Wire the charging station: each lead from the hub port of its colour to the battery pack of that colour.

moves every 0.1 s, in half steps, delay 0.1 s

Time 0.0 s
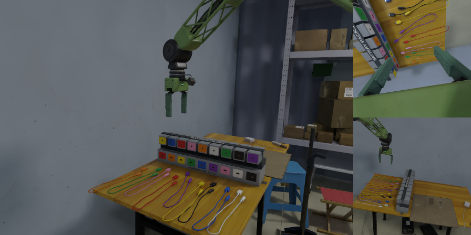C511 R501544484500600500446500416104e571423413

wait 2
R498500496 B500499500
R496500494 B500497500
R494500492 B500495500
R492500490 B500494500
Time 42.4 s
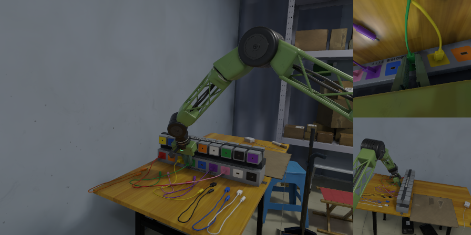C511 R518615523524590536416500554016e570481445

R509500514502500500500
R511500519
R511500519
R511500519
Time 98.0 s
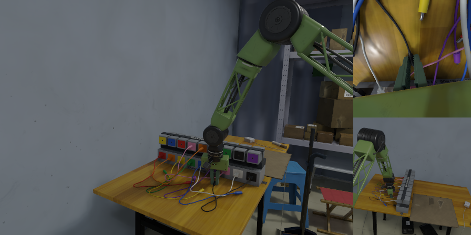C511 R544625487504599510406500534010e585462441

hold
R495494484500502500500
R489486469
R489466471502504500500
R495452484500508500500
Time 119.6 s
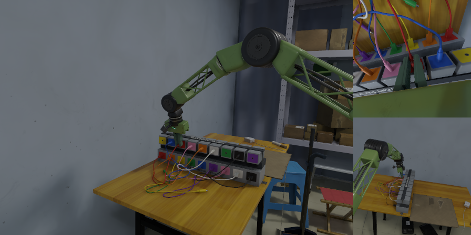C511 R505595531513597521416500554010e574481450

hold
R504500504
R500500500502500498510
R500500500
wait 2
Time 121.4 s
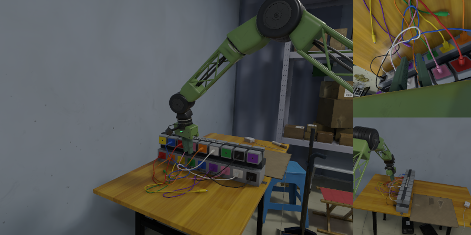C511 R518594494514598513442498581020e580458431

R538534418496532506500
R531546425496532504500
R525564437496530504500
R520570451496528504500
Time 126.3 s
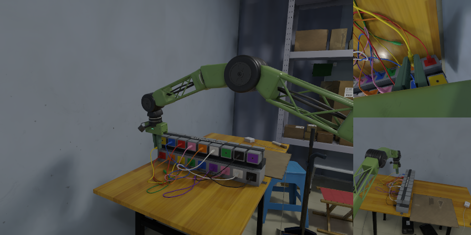C511 R478596531508599509420500561011e560509455

R501496566500488500500
R506498548
R507500532502498500500
R505500516
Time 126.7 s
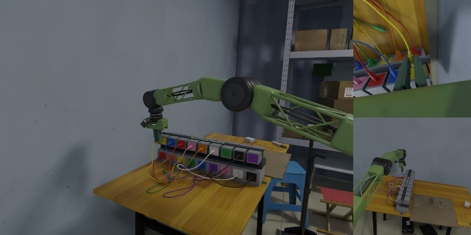C511 R478596544507599510416501554011e560522462

hold
hold
R502500504
R504500508
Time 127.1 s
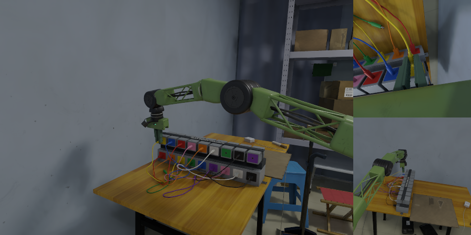C511 R479595545507599510416500554011e561522462

R506500510
R508500510
R509500514
R513500521
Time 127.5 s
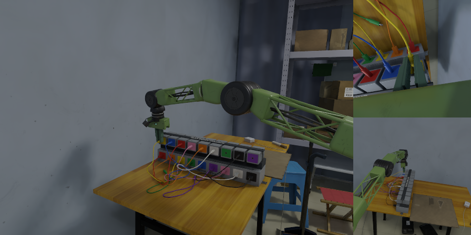C511 R480595547507599510416500554011e561524463

R513500521
R513500521
R511500521
hold
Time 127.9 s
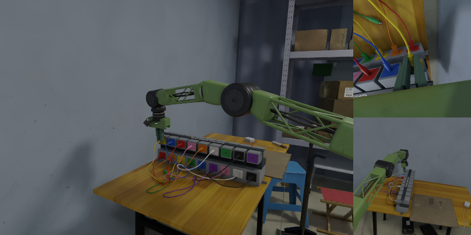C511 R481595548506599509416501554011e562525465

hold
R504500506
R498500500504500498510
R500500500
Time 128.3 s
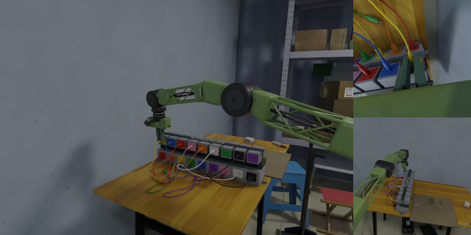C511 R481595549507599510416500554012e562525464

R500500500502500500500
hold
R500498500
R495484488498500500500
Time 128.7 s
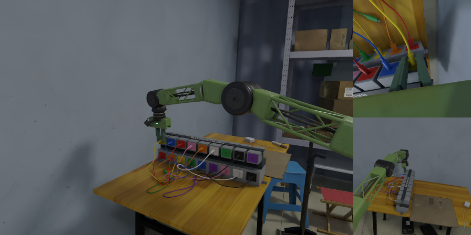C511 R481595549507599511416500554021e562523464

R491468476498500500486
R496470464500498500500
R508480456500494500500
R526490455500492500500
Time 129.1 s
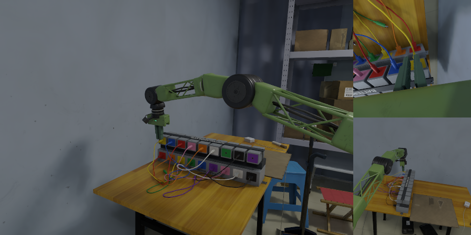C511 R480590541507599510415500552003e562512459

R540498456500492500500
R548498452500490498500
R555498444502488498500
R563498439502486500500
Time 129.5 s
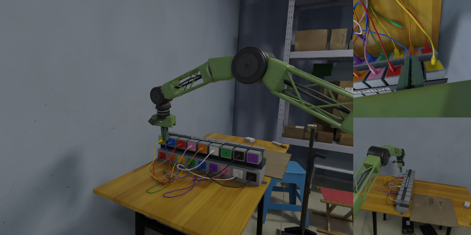C511 R490590530506599512411500546003e569489451

R569498435502484500500
R571502433502484498500
R573502431500486498500
R573502431500486498500
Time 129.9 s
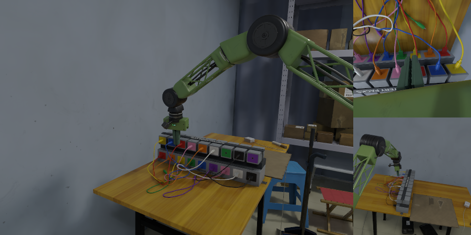C511 R506590515505599514406500535003e579468442

R571504433502484498500
R567506435502484498500
R556518449500488500500
R540534464500490500500
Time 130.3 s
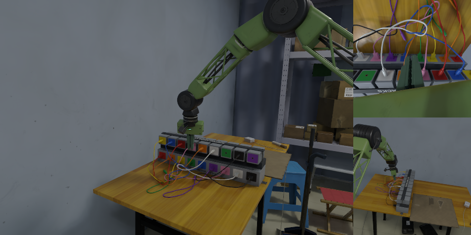C511 R521592502503599516403499524003e586455434

R523558481500488498500
R508578492500488498500
R500588500500488498500
R500578500502488500500
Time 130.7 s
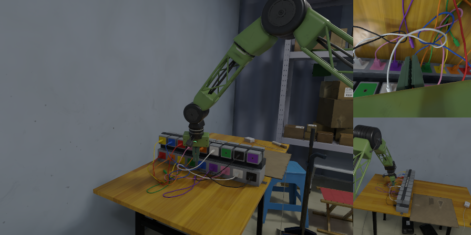C511 R524608499503599517401500515003e582461437

R500562500502490500500
R500544500
R500522500
R500506500
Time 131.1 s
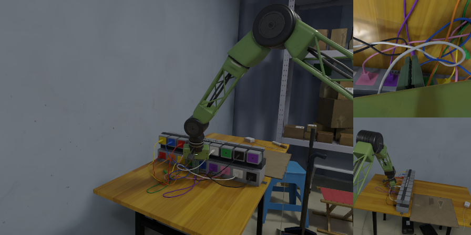C511 R524618499502598518401500511003e579466440

hold
hold
R500510500
R500518500500502500500
R500520502
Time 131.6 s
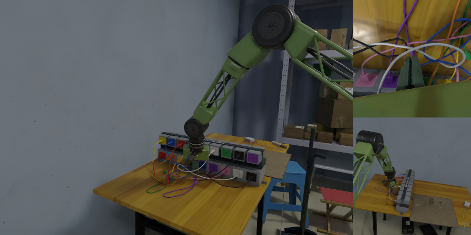C511 R524619499502598518401500511003e578468441

R500514500500502500517
R498506500
R496498500
hold
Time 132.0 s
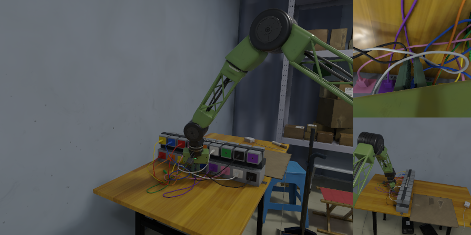C511 R523622499503598518401500512020e577469441

R500500500
R500512500
R500520500
R500518500
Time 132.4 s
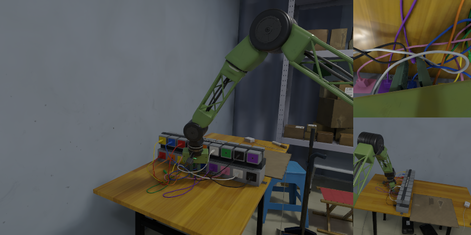C511 R523623499503598518401500512020e576470442

R500508500500498500480
R500504500
R500504502
hold
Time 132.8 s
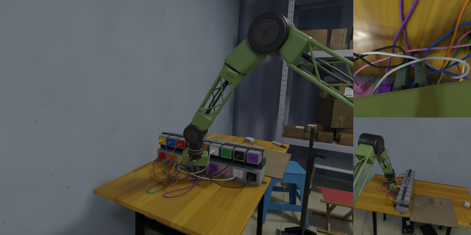C511 R523625499502598518401500511011e576471442

hold
R502480500
R504454500502502500500
R506426498508506498500
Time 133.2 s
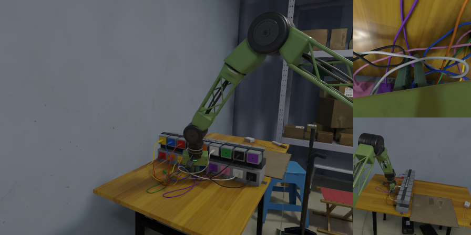C511 R523622499503598518401500512010e578468441

R506416498514510497500
R508414496520512497500
R510418492520512495500
R515426487518512495500
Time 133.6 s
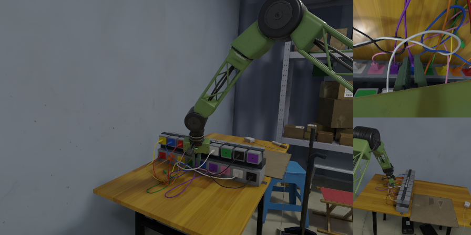C511 R525604499506595529402500519010e582456431

R521438485518510497500
R521456485514508499500
R515470487508506498500
R508486492504504498500
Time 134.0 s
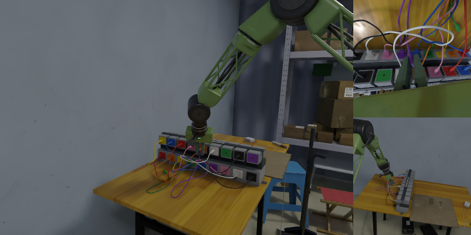C511 R529592495510591539403500526010e586448424

hold
hold
hold
hold
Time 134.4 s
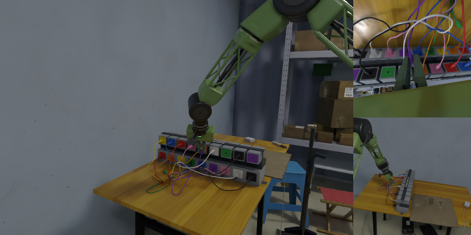C511 R530591495511591540404500527010e586448423

hold
R518500491
R543498482498504502500
R565496473492510504500
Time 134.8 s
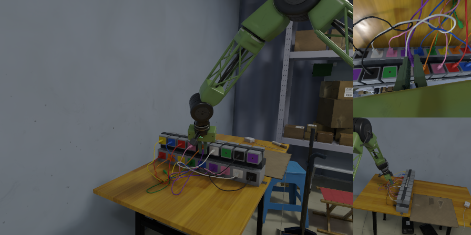C511 R534590493511591540404499528010e588446422

R580498466488514503500
R590496462486516505500
R592496460486518505500
R592498460486518505500
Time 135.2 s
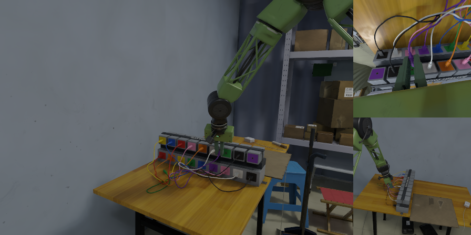C511 R553590485511595530408498540010e599437422

R588500462486516505500
R580508466486516505500
R569518473488514503500
R557524487490512502500
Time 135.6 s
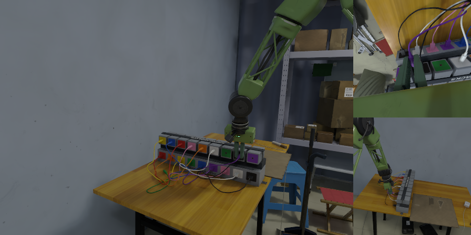C511 R570592477510598520413499550010e609432422

R548524500492510502500
R535516512494506502500
R523504517
R511500513
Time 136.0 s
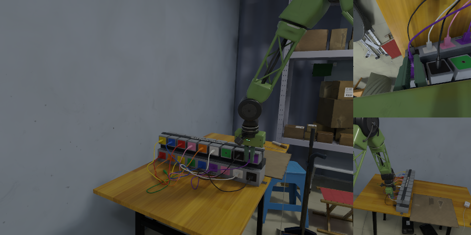C511 R579595479510598515416500554010e613433427

hold
hold
hold
R504500504
R506500508
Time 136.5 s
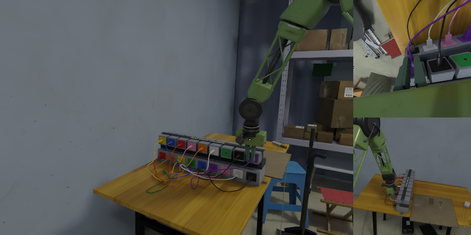C511 R579595479510598515416500554010e613433428

R508500510
R508500510
R509500514
R509500516
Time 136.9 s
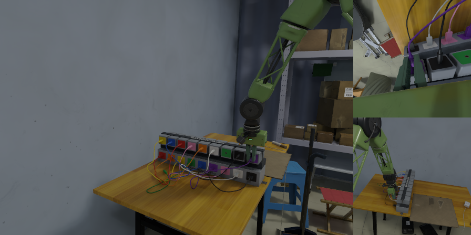C511 R581595482510598515416500554010e614433429

R509500516
R507500514
R506500510
hold
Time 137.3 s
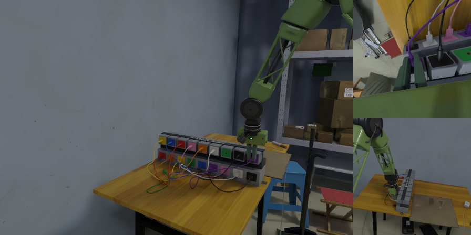C511 R581595483509599514416500554010e615433430

hold
R502500504
R500500500502500498510
R500500500
hold
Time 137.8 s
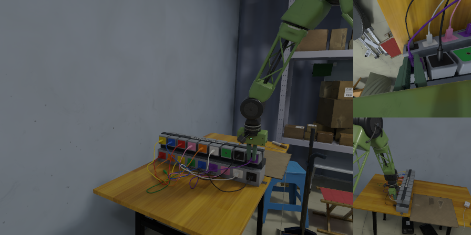C511 R582595483510599514416500554015e615433430

hold
R498496498
R490482490
R481468483
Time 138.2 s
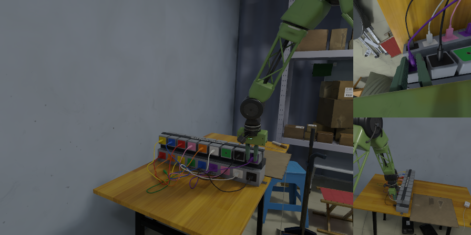C511 R581594483510598515416500554020e615432428

R467470486498496502500
R450484496498490502500
R429496515498484500500
R409498530498478500500
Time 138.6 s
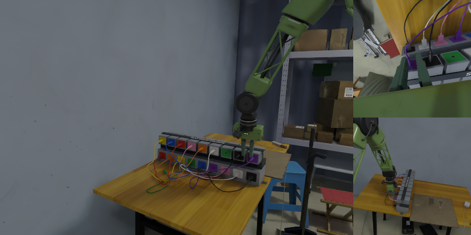C511 R572589481509599514413500550020e612432425

R400502539498476500500
R398502539498476500500
R398504539498474502500
R398504541500474502500
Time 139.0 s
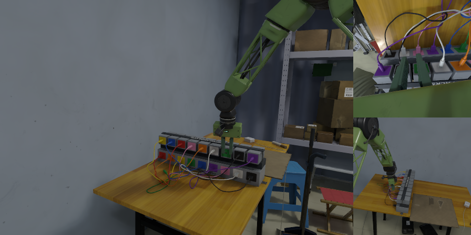C511 R550589489506599514406502533020e601441429

R400504541500474502500
R398506539498474500500
R400504539498476500500
R400506541500476502500
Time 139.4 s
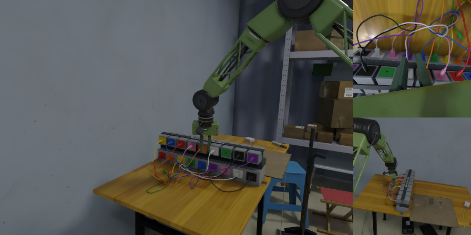C511 R528590498504599513401502514020e589452434

R400506539500476502500
R400508539500474502500
R398510539500474502500
R402508540498476502500
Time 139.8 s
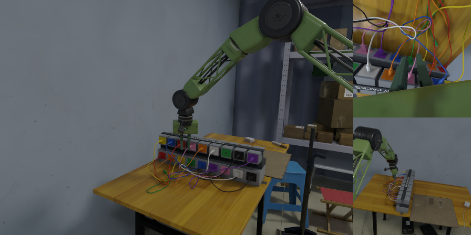C511 R506592507501599513400502495020e578466439

R412516536498478502500
R429526531500480502500
R453548520500480502500
R478572509500480500500
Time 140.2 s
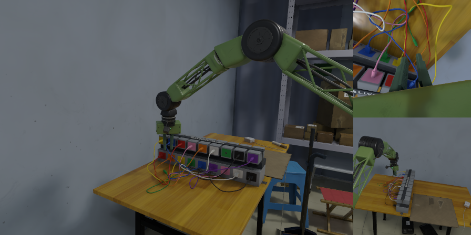C511 R488596515498599511402501478020e569481444

R492582504500482500500
R498580500500482502500
R502566500500486502500
R502544500500492500500
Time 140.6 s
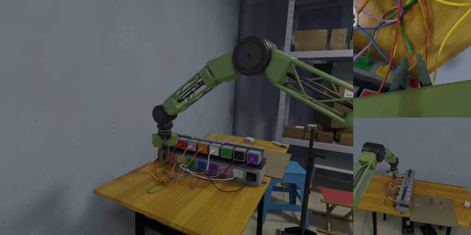C511 R486613515497599510406501465020e565490448

R500522500
hold
hold
hold
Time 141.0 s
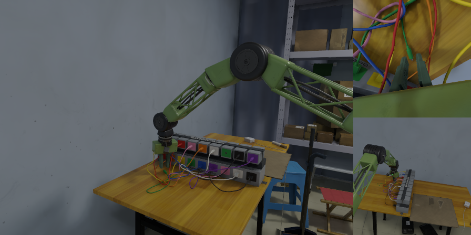C511 R486618515497599510407501463020e564492448

hold
R498514500
R498526498
R504522500498500502500
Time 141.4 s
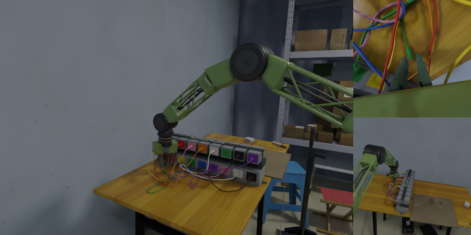C511 R486621515497599510407501463020e564494448

R510508504
R508512504500500500500
R502522500
R500518500
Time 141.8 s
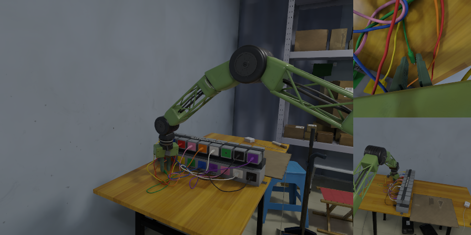C511 R487624516496599510407500463020e564495450

R502510500
hold
R500502500
R500500500500500500480
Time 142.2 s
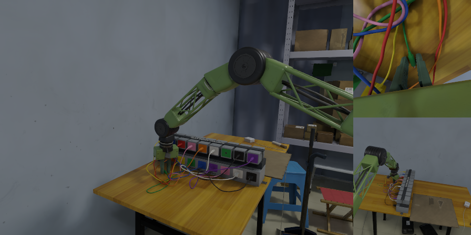C511 R488625516496599510407500463020e564496450

R500502500
hold
hold
hold
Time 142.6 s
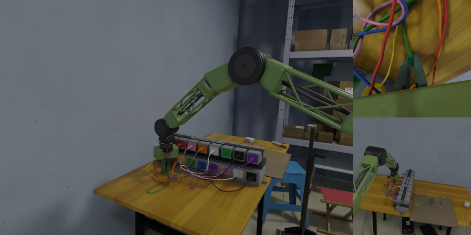C511 R488625516497599510407500463011e563496450

hold
hold
hold
R498480498
R496456496
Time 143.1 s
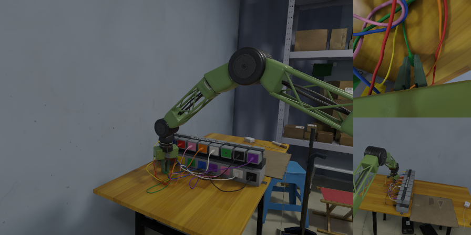C511 R487624516497599510407500463010e564495449

R496430494500506500500
R496418492500514500500
R499410486500520500500
R503414484500524500500
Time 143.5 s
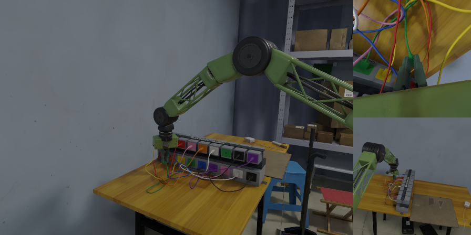C511 R487606513497599510404500471010e567485445

R517430477500526500500
R531446469500524500500
R550466460500524500500
R566484457500526500500
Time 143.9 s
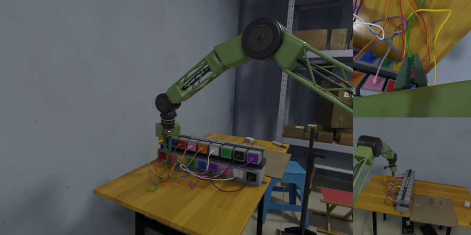C511 R494594507499599511400500490010e573472439

R576494457500528500500
R580498458498528498500
R580500460498528498500
R582498462500528498500
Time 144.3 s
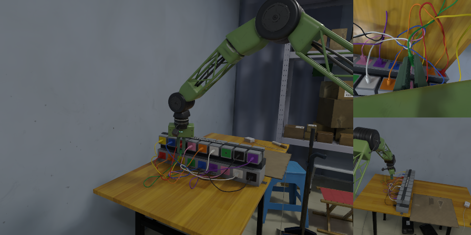C511 R511594497501599511401500512010e581459434

R584494466500528500500
R585492472498528500500
R587492480498528500500
R587494486500528498500
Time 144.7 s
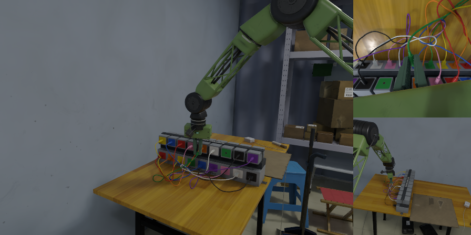C511 R530592491503599510406499533010e591449431

R586504494500528498500
R584514504500528498500
R573516517500522500500
R559512523500516500500
